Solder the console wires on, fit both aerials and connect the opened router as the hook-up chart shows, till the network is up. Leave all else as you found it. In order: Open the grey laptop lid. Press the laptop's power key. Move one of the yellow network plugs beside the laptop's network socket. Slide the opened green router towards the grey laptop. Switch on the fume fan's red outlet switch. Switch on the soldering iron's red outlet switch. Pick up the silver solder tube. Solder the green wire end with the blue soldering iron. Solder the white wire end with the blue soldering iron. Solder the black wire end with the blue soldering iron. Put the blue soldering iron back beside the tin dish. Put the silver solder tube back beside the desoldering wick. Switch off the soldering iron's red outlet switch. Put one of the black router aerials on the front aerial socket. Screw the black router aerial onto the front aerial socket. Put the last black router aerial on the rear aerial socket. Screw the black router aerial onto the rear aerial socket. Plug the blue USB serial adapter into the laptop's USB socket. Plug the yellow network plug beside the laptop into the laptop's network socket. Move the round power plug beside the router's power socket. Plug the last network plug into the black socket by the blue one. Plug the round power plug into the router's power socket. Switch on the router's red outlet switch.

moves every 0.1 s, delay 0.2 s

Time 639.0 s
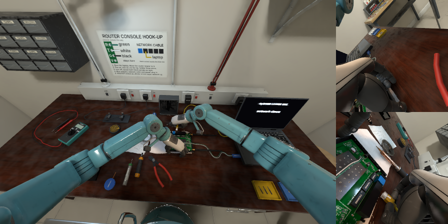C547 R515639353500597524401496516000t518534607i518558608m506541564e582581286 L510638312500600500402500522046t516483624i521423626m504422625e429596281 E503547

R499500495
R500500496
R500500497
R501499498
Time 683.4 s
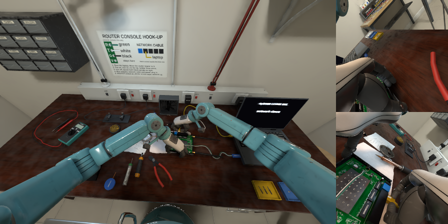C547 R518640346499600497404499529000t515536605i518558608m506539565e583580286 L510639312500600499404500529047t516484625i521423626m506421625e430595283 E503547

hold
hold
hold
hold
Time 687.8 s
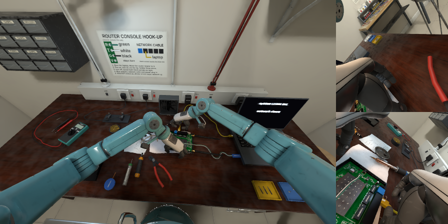C547 R517633349499600497406500533014t517526607i517568608m506543574e584576289 L507633309500600500406500534048t514486625i521423626m504422625e425594283 E503547

R487500511501529499500 L474483501
R487500511501530500500 L481488500
R487500512501531500500 L490493500
R487501512501531499500 L496498500
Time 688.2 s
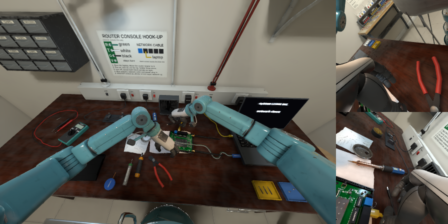C547 R513631353499600498423501564014t517526607i517568608m506543574e582577289 L497626308500600500407500535048t514486625i521423626m504422625e417592282 E503547

R487501511501531499500
R488502511501530499500
R490501509501525499500
R492500507501518499500
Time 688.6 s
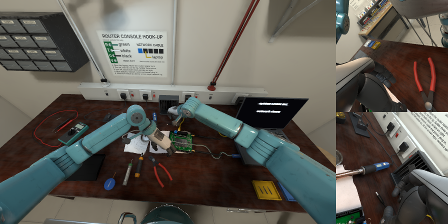C547 R507631358499600499458501591014t517526607i517568608m506543574e572580290 L495625308500600499407500536048t514486625i521423626m504422625e416591282 E503547

R496501504501510499500
hold
hold
hold
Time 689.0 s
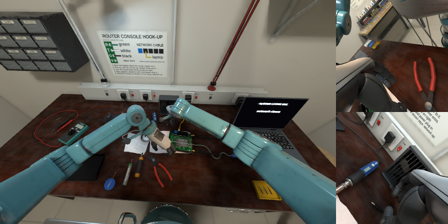C547 R505631361500600500479500598014t517526607i517568608m506543574e567580290 L495625308500600499407500536048t514486625i521423626m504422625e416591282 E503547

hold
hold
hold
hold
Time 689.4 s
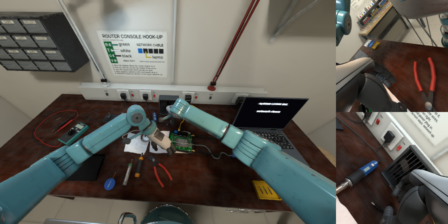C547 R505631361501600500479500598014t517526607i517568608m506543574e567580290 L495625308500600499407500536048t514486625i521423626m504422625e416591282 E503547

hold
hold
hold
hold
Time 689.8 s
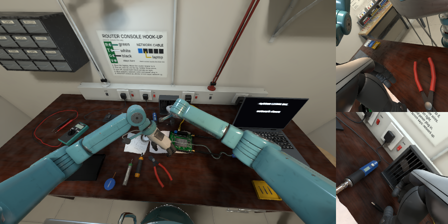C547 R505631361501600500479500598014t517526607i517568608m506543574e567580290 L495625308500600499407500536048t514486625i521423626m504422625e416591282 E503547

hold
hold
hold
hold
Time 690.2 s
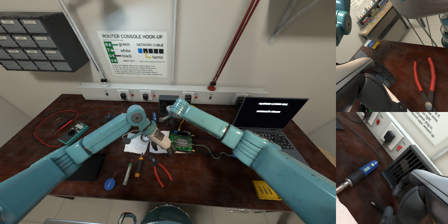C547 R505631361501600500479500598014t517526607i517568608m506543574e567580290 L495625308500600499407500536048t514486625i521423626m504422625e416591282 E503547

hold
hold
hold
hold
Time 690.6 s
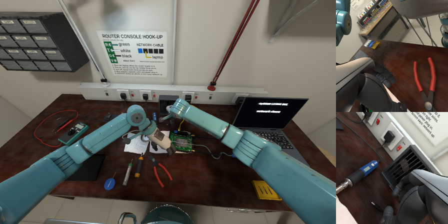C547 R505631361501600500479500598014t517526607i517568608m506543574e567580290 L495625308500600499407500536048t514486625i521423626m504422625e416591282 E503547

hold
hold
hold
hold
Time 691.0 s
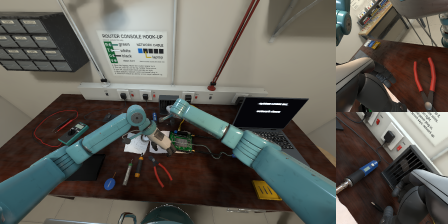C547 R505631361501600500479500598014t517526607i517568608m506543574e567580290 L495625308500600499407500536048t514486625i521423626m504422625e416591282 E503547

hold
hold
hold
hold
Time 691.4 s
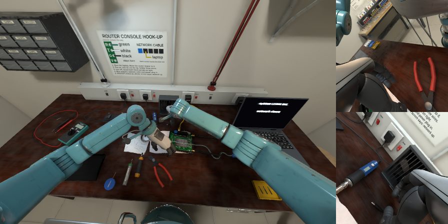C547 R505631361501600500479500598014t517526607i517568608m506543574e567580290 L495625308500600499407500536048t514486625i521423626m504422625e416591282 E503547

hold
hold
hold
hold
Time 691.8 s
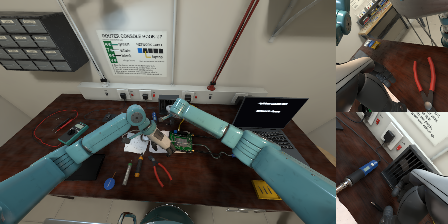C547 R505631361501600500479500598014t517526607i517568608m506543574e567580290 L495625308500600499407500536048t514486625i521423626m504422625e416591282 E503547

hold
hold
hold
hold
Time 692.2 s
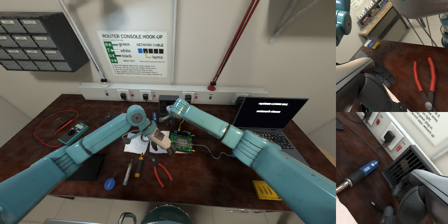C547 R505631361501600500479500598014t517526607i517568608m506543574e567580290 L495625308500600499407500536048t514486625i521423626m504422625e416591282 E503547

hold
hold
hold
hold
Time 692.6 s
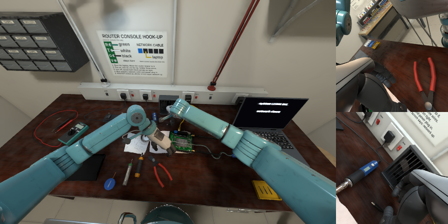C547 R505631361501600500479500598014t517526607i517568608m506543574e567580290 L495625308500600499407500536048t514486625i521423626m504422625e416591282 E503547

hold
hold
hold
hold
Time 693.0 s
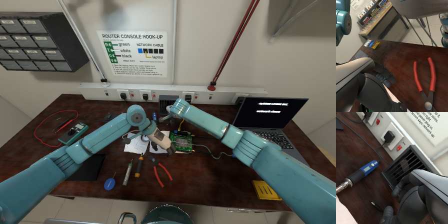C547 R505631361501600500479500598014t517526607i517568608m506543574e567580290 L495625308500600499407500536048t514486625i521423626m504422625e416591282 E503547

hold
hold
hold
hold
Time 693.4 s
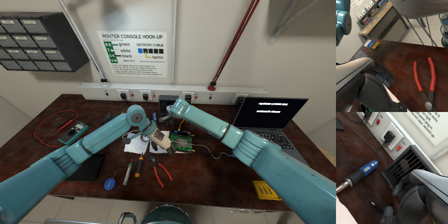C547 R505631361501600500479500598014t517526607i517568608m506543574e567580290 L495625308500600499407500536048t514486625i521423626m504422625e416591282 E503547

hold
hold
hold
hold
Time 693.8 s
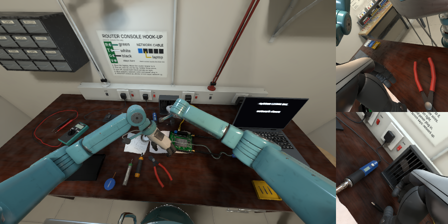C547 R505631361501600500479500598014t517526607i517568608m506543574e567580290 L495625308500600499407500536048t514486625i521423626m504422625e416591282 E503547

hold
hold
hold
R500507500
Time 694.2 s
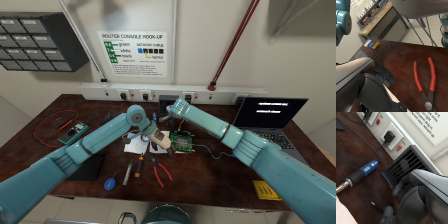C547 R505631361501600500479500598014t517526607i517568608m506543574e567580290 L495625308500600499407500536048t514486625i521423626m504422625e416591282 E503547

R500514500500499501500
R500519500
R501519500500499500500
R500517500500498500500
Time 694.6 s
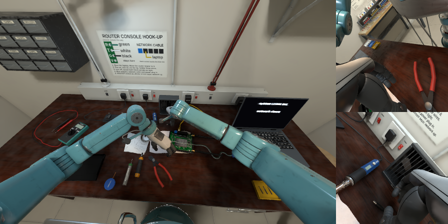C547 R505635361500600500478500598014t517526607i517568608m506543574e566582289 L495625308500600499407500536048t514486625i521423626m504422625e416591282 E503547

R500515500
R500512500
R500509500
hold
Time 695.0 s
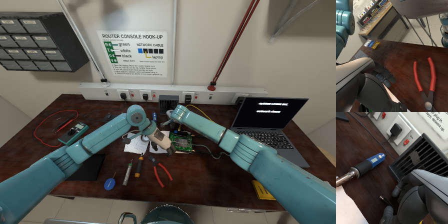C547 R505642361500600500476500597014t517526607i517568608m506543574e564584288 L495625308500600499407500536048t514486625i521423626m504422625e416591282 E503547

hold
hold
hold
Ri499500500
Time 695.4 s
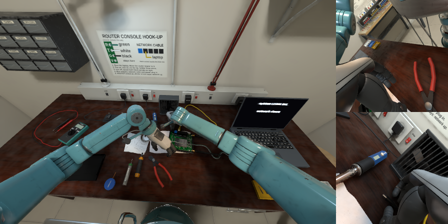C547 R505644361500600500476500597014t517526607i518567608m506543574e564584288 L495625308500600499407500536048t514486625i521423626m504422625e416591282 E503547

Rt501504500i500496500
Rt501505500i500495500
hold
Ri500495501
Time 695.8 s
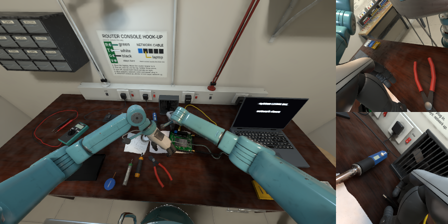C547 R505644361500600500476500597011t517528607i517566607m506543574e564584288 L495625308500600499407500536048t514486625i521423626m504422625e416591282 E503547

Ri500495501
Rt500501500i501495500
Rt500502500i501495500
Rt500503500i501495500
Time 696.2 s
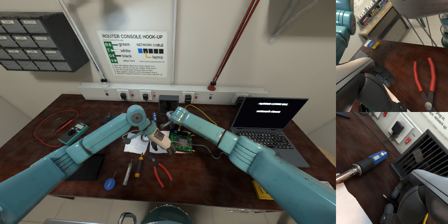C547 R505643361500600500476500597005t518532607i518561608m506543574e564584288 L495625308500600499407500536048t514486625i521423626m504422625e416591282 E503547

Rt500504500i500495500
Ri500495500
Rt500503500i500498500
Rt500502498i500497498
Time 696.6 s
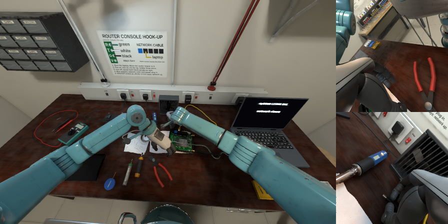C547 R505643361500600500476500597000t518535607i519556608m506543574e564584288 L495625308500600499407500536048t514486625i521423626m504422625e416591282 E503547

R500500500i501497498m500500498
R500496500t501503498i501495498m500500497
R500489500i501496499e504494504
R500482501m500500498e506491506
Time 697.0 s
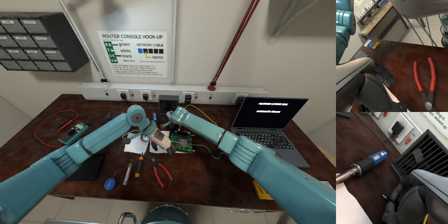C547 R505643361500600500476500597000t517535606i519555607m506543573e564584288 L495625308500600499407500536048t514486625i521423626m504422625e416591282 E503547

R500480501499497499500
R500483500498490498500t500504498i500496498m500500499 L500500500
R500488500497482497500
R500494499496475495500
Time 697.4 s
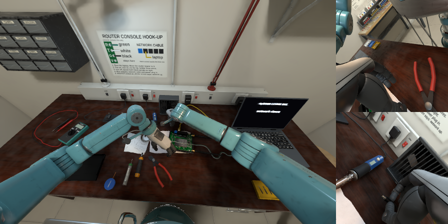C547 R505637361501600499473501596000t518535606i519554608m506543571e567580290 L495625309500600499407500536048t514486625i521423626m504422625e416591282 E503547

R500497499495471494500
R500498499495470495500t501505498i501495497m500501499
R500499499495470495500
R500499499496469494500t500506498i501494497m500500498
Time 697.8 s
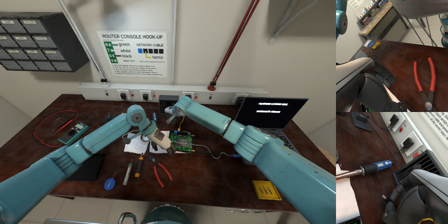C547 R505634360509599495441509580000t518535606i519554608m506543570e566575293 L495625308500600499407500536048t514486625i521423626m504422625e416591282 E503547

R499499499496469494500t500507497i501493496m500500498
R500499498495469494500
R502501496495471494500t501508496i502492495m500500498e471481506 L502501502
R507507490496476495500e487488504 L506503508501500500500
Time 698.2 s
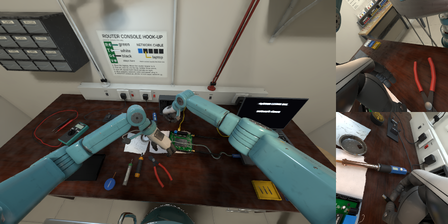C547 R506634360520598495413520546000t517536606i519554608m506544568e557569296 L495625308500600499407500536048t514486625i521423626m504422625e416591282 E503547

R512511487498483497500t501509496i502491495m500500498e505499501 L510505512
R512513486499491499500i501490494e517507498 L511505513
R509510488t501510495m500501498 L508504510
R504506493i500489493 L504503505
